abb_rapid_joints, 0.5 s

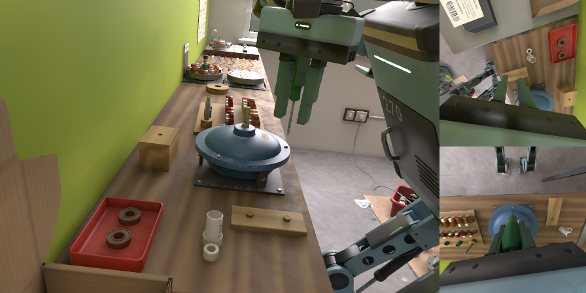R joints 131 19 -74 119 -70 101 -87, 342 -34 237, -1 0 -100, -19 98 0, 27. L joints 155 60 -101 122 -65 97 122, 399 268 257, 1 -1 -100, 87 -50 1, 22. Torso joints 373. Base. Camera 484 689 387, 1 -91 -42, -99 -6 9
T_ROB_R: MoveAbsJ [131.2,18.9,-74.4,119.1,-70.1,100.9,-87.4], vmax, fine, tool0;
T_ROB_R: g_MoveTo 26.8;
T_ROB_L: MoveAbsJ [155.5,59.6,-101.4,121.7,-64.6,96.8,122.0], vmax, fine, tool0;
T_ROB_L: g_MoveTo 21.7;
Set_torso [372.7];
Set_base [0.0,0.0,0.0];

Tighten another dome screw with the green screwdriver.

T_ROB_R: MoveAbsJ [131.7,19.3,-75.2,119.3,-70.1,99.9,-96.1], vmax, fine, tool0;
T_ROB_R: g_MoveTo 0.0;
T_ROB_L: MoveAbsJ [155.2,59.6,-101.6,121.8,-64.8,96.6,122.0], vmax, fine, tool0;
Set_torso [374.9];
